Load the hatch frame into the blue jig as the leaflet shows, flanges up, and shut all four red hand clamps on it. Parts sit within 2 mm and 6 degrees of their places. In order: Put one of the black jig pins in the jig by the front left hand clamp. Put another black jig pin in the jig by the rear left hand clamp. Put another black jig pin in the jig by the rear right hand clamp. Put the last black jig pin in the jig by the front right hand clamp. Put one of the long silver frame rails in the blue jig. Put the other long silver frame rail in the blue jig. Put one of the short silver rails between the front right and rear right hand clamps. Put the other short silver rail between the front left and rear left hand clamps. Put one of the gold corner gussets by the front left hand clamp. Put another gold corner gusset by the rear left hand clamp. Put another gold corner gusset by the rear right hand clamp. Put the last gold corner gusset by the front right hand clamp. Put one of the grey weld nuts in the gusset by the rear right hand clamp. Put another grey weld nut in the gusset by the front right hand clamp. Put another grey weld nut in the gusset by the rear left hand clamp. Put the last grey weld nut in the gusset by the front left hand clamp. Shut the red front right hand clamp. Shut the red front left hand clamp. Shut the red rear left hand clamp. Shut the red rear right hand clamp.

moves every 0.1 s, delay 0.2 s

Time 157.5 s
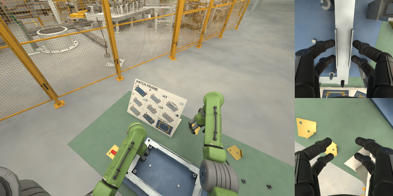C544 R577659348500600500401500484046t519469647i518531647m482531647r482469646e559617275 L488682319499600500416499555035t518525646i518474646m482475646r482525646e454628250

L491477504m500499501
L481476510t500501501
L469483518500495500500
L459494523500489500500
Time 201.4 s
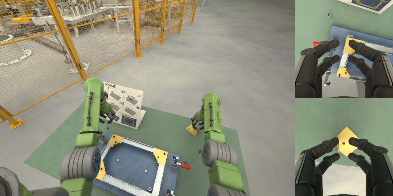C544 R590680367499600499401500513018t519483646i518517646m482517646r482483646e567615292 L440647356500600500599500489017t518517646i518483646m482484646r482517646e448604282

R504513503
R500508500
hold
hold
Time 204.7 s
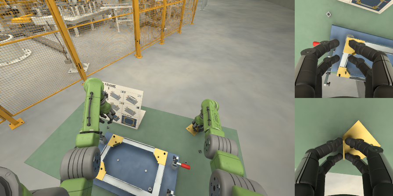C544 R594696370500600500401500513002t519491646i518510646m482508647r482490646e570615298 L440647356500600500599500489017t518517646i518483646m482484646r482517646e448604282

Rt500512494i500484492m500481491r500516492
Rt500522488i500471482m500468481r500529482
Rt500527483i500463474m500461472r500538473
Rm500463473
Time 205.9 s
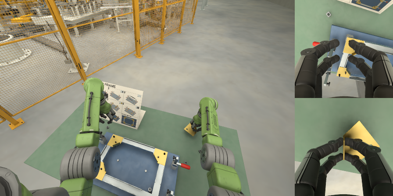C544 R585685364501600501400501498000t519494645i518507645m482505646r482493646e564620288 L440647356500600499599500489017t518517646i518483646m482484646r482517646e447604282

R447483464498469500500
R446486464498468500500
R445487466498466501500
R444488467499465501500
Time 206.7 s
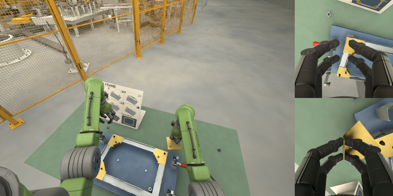C544 R542670336501600501437502422000t519495645i518507646m482505646r482493646e549626261 L440647356500600499599500489017t518517646i518483646m482484646r482517646e448604282

R456490453499466501500
R460491448499467501500
R464492444499468500500
R467494441498470500500
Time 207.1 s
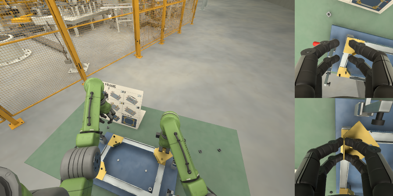C544 R522666320501600501481501402000t519495645i518507646m482505646r482493646e547625250 L440647356500600499599500489017t518517646i518483646m482484646r482517646e448604282

R471498443498473501500e516491473 Le500501501
R475503446498477501500
R481509454499482501500
R486516465499487500500
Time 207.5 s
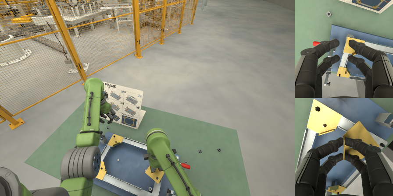C544 R509664298501600501522501403000t519495645i518507646m482505646r482493646e552624238 L440647357500600499599500489017t518517646i518483646m482484646r482517646e448604283

R491518477498491500500
R495515488499495501500
R498510494499497501500
R500505497
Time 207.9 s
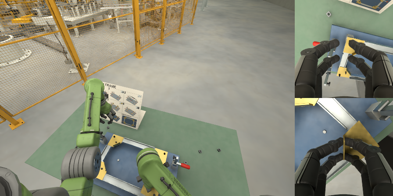C544 R502668284501600501541501409000t519495645i518507646m482505646r482493646e557626233 L440648357500600500599500489017t518517646i518483646m482484646r482517646e448605283

hold
hold
hold
hold
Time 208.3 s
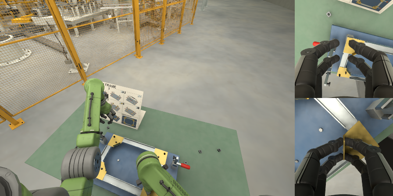C544 R502672282500600500544500410000t519495645i518507646m482505646r482493646e558627232 L440648357500600500599500489017t518517646i518483646m482484646r482517646e448605283

hold
R501500499
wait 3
R500502499498498499500
R500504500497496498500
R500506500497497499500
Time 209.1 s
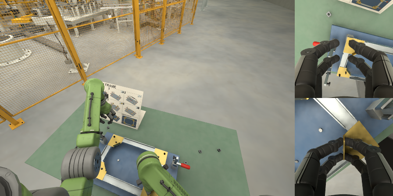C544 R502672282500600500544500410000t519495645i518507646m482505646r482493646e558627232 L440648357500600500599500489017t518517646i518483646m482484646r482517646e448605283

R500507500
R501508499
R501507499
R501506498
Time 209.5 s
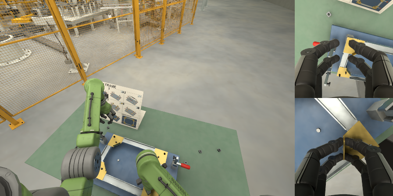C544 R502675282502600496547496412000t519495645i518507646m482505646r482493646e557628233 L440648357500600500599500489017t518517646i518483646m482484646r482517646e448605283

R500506499
R500506499
R500506500
R501504499
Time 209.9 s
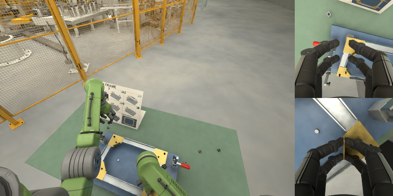C544 R502678282501600496547496412000t519495645i518507646m482505646r482493646e557629233 L440648357500600500599500489017t518517646i518483646m482484646r482517646e448605283

R501503499
hold
hold
hold
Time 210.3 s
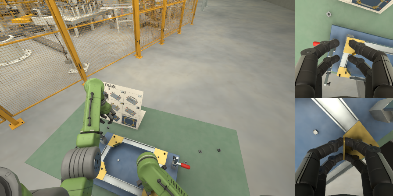C544 R502680282502600496547496412000t519495645i518507646m482505646r482493646e557630233 L440648357500600500599500489017t518517646i518483646m482484646r482517646e448605283

R500500499t500513493i500480489m500479488r500520489
Rt500501500i500499500m500499500r500501500
Rt500499500i500501500m500501500r500499500
Rt500499500i500501500m500501500r500499500
Rt500498499i500501499m500501499r500499499
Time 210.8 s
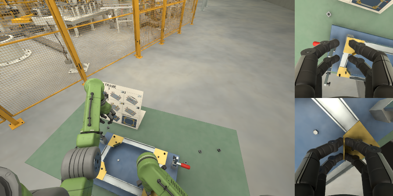C544 R502680282501600496547496412000t519494646i518507646m482506646r482493646e557630233 L440648357500600500599500489017t518517646i518483646m482484646r482517646e448605283

Rt500498499i500502499m500502499r500498499
Rt500492500i500508500m500509500r500492500
R501499500
R501492500t500494501i500505501
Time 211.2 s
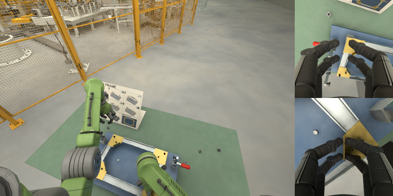C544 R502681282502600496547496412004t519491645i518511645m482509646r482490645e557630233 L440648357500600500599500489017t518517646i518483646m482484646r482517646e448605283

R501484501
R505477507500503500500
R511475515501507500500
R517479525502514500500
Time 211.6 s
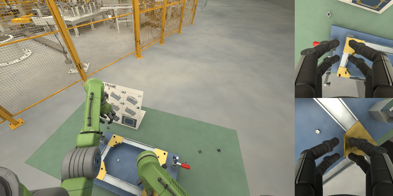C544 R502676283501600496547496412018t519483646i518517646m482517646r482483646e557629233 L440648357500600500599500489017t518517646i518483646m482484646r482517646e448605283

R520487531503518500500
R519494530503517500500
R516498525502514500500
R512500518501508500500
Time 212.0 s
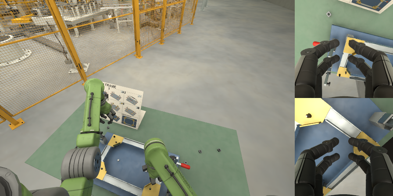C544 R509669294500600499529499404018t519483646i518517646m482517646r482483646e554625234 L440648357500600500599500489017t518517646i518483646m482484646r482517646e448605283

R508500512501503500500
R504500505
hold
hold
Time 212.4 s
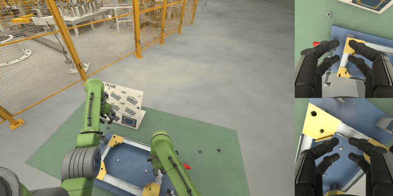C544 R513669301500600500519500402018t519483646i518517646m482517646r482483646e552626237 L440648357500600500599500489017t518517646i518483646m482484646r482517646e448605283

hold
Rt500497501i500503501m500503501r500497501
Rt500483505i500516505m500516505r500484505
Rt500468505i500537505m500536505r500464505
Rt500454500i500548500m500548500r500452500
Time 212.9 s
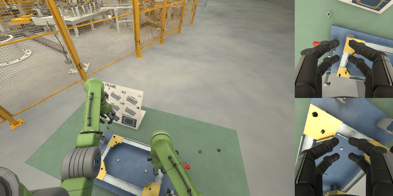C544 R513669301500600500519500402019t519483647i518517647m482518647r482482646e552626237 L440648357500600500599500489017t518517646i518483646m482484646r482517646e448605283

Rt500461496i500540495m500540495r500460495
hold
Rt500490497
hold
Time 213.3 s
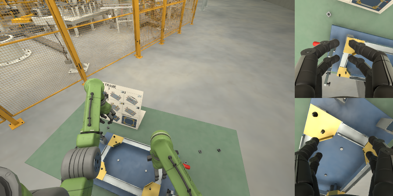C544 R513669301500600500519500402113t519435650i518564650m482564650r482436650e552626237 L440648357500600500599500489017t518517646i518483646m482484646r482517646e448605283

hold
Rm500501500r500499500
R501500504t499509500i500495500m500495500r500506500
R501501512t499513500i500489500m500489500r500512500
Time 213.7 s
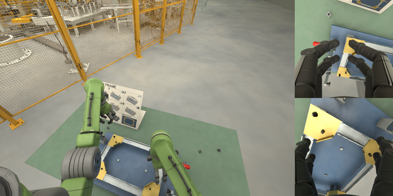C544 R513669301500600500519500402126t519426647i518573647m482573647r482427646e552626237 L440648357500600500599500489017t518517646i518483646m482484646r482517646e448605283

R504502526t500511500i500489500m500489500r500512500
R508502541t500508500i500490500m500489500r500511500
R515503552t500506500i500490500m500489500r500512500
R523503557t500505500i500489500m500489500r500512500
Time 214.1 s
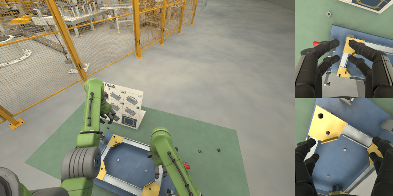C544 R514670306500600500519500402110t518438647i518563647m482563647r482438647e549626241 L440648357500600500599500489017t518517646i518483646m482484646r482517646e448605283

R534503550t500505500i500490500m500489500r500511500
R545504536t500506500i500489499m500489498r500512495e504507523
R555507519t500507499i500489494m500489493r500512490e510511509 Le500501501
R563510505t500508499i500489489m500488487r500512485
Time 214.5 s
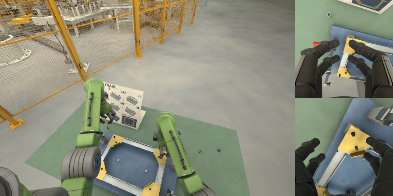C544 R521671326500600499519499402092t518444647i518552647m482552647r482450647e545627257 L440648357500600500599500489017t518517646i518483646m482484646r482517646e448605283

R567512497501507499500t500509496i500488485m500488486r500511488
R566515495501518499500t500509493i500489489m500489490r500511493
R563517496501530499500t500509490i500489494m500489496r500509498
R560519498501537499500t500512488i500491499m500494499r500505500
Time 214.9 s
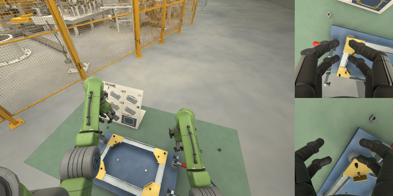C544 R547673333499600499516499401064t518455645i518535636m482534635r482468632e550629258 L440646356500600500599500489017t518517646i518483646m482484646r482517646e448603282

R554521500500539499500t500511491i500495500m500495500r500504500
R548523500500537499500t500508495i500497500r500502500
R539524500501532499500t500506499
R529525500501524499500t500505500
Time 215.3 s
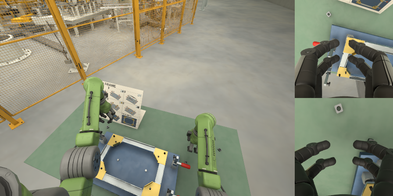C544 R571681332499600500470499405038t518470632i518524631m482524631r482476630e555631258 L440646357500600500599500489017t518517646i518483646m482484646r482517646e448603283

R518522499501516499500t500504500
R509518499500510498500
R503511499501505499500
R500505499501502499500
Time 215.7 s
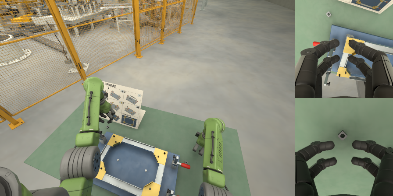C544 R584691333499600500438499421030t518477631i518523631m482522631r482477630e558633260 L440646356500600500599500489017t518517646i518483646m482484646r482517646e448603282

hold
hold
R500499499500500500500
hold
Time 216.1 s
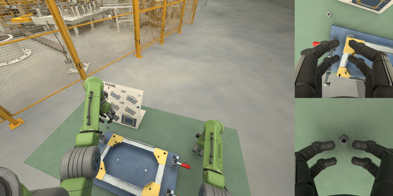C544 R585694333500600500435500424029t518477631i518523631m482522631r482477630e558633260 L440646356500600500599500489017t518517646i518483646m482484646r482517646e448603282

hold
R499504500e500495502
R498509500
R498512500
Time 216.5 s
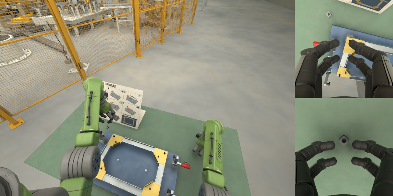C544 R585695333500600500435500424029t518477631i518523631m482522631r482477630e558633260 L440646357500600500599500489017t518517646i518483646m482484646r482517646e448604283

R499512499
R500508500
R500506499
hold
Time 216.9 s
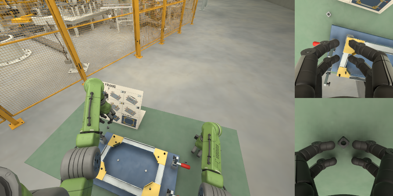C544 R584701333500600500435500424029t518477631i518523631m482522631r482477630e558634260 L440647357500600500599500489017t518517646i518483646m482484646r482517646e448604282

hold
hold
Rt500504500i500495500m500495500r500505500
hold
Rt500504500i500495500m500495500r500505500
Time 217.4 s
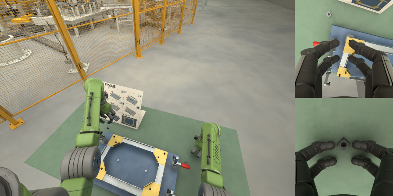C544 R584702333500600500435500424029t518478631i518522630m482522630r482477630e558635260 L440647357500600500599500489017t518517646i518483646m482484646r482517646e448604282

Rt500503500i500496500m500496500r500504500
hold
Rt500499499i500497499m500498499r500502499
R499496499t500499499i500497498
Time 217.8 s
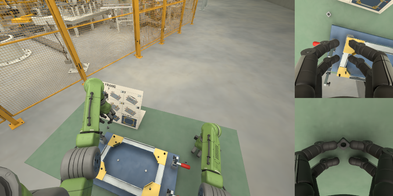C544 R584702333500600500435500424020t518482631i518517631m482516630r482484630e558635260 L440647357500600500599500489017t518517646i518483646m482484646r482517646e448604282

R497489500t500502499i500496498m500497499r500503499
R490478500i500497499
R481467499
R469459498i500497499
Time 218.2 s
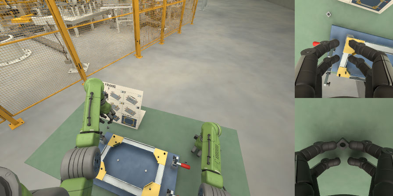C544 R583699333500600500435500424019t518481630i518516630m482514629r482486629e558634260 L440647356500600500599500489017t518517646i518483646m482484646r482517646e448604282

R459456498i500496499
R450461497499495501500
R444469496499487501500
R441475497499478501500
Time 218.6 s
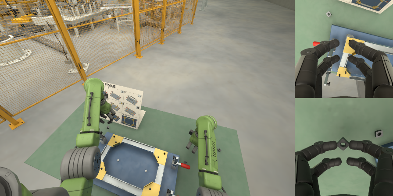C544 R570683333501600501435501424019t518482631i518516630m482512629r482487629e555630257 L440647356500600499599500489017t518517646i518483646m482484646r482517646e448604282

R442477498499472501500
R442479496499467501500
R443481493499464501500
R444486486500463501500
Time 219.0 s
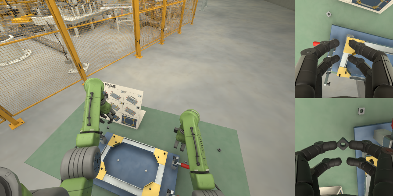C544 R547672332501600501462501407019t518482631i518516631m482512629r482487629e550626256 L440647357500600499599500489017t518517646i518483646m482484646r482517646e448604283

R447492477500464501500
R453502470499467501500
R462510467499472501500
R472517470499478501500
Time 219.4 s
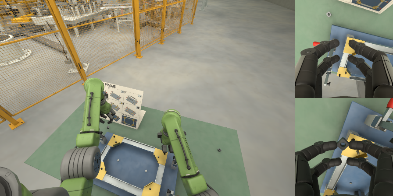C544 R524668325501600501512501401019t518482631i518516631m482512629r482487629e546625254 L440647356500600499599500489017t518517646i518483646m482484646r482517646e448604282

R481520477500483501500
R489520485500489501500
R495516493500493501500
R498510497
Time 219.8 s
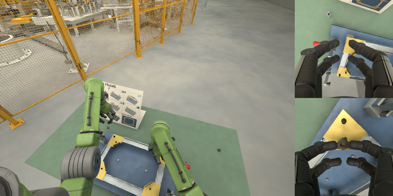C544 R514675315500600501540500408019t518482631i518516631m482512629r482487629e546628248 L440647357500600500599500489017t518517646i518483646m482484646r482517646e448604283

hold
R500501498500500500500
hold
hold
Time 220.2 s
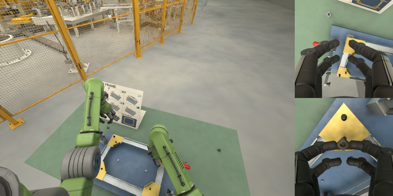C544 R513678314500600500544500410019t518482631i518516631m482512629r482487629e547631246 L440647357500600500599500489017t518517646i518483646m482484646r482517646e448604283

R501502498
R502504497
R501505497
R501505498
